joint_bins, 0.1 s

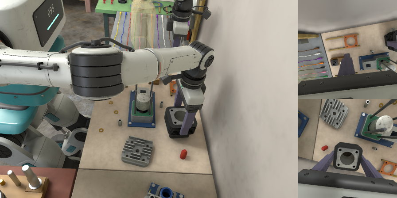R joints 105 18 -118 69 -68 74 -144, 561 -129 68, -1 0 -100, -16 99 0, 93. L joints 114 21 -118 76 -64 79 -133, 540 129 138, 0 0 -100, 0 -100 0, 0. Torso joints 278. Base. Camera 417 -621 644, 4 71 -70, 100 2 8

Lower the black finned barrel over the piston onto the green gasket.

135 129 130 129 132 135 138 161 128 128 128 128 128 128 128 0 128 128 128 128
